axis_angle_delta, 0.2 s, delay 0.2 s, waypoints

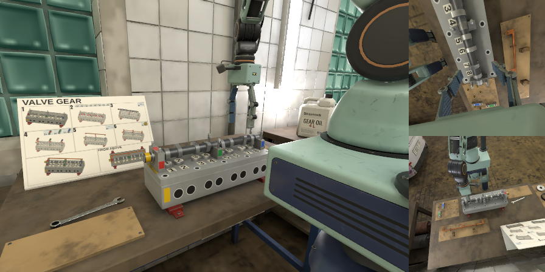R 434 -87 1025, 0 1 -100, 100 1 0, 84. Base. Camera -89 393 1159, 81 -52 -27, -53 -85 2

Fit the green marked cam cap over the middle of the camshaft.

position: 0.5 -11.8 -0.6; rotation: -0.75 -0.34 -0.57 1.0
base: 0.0 0.0 0.0
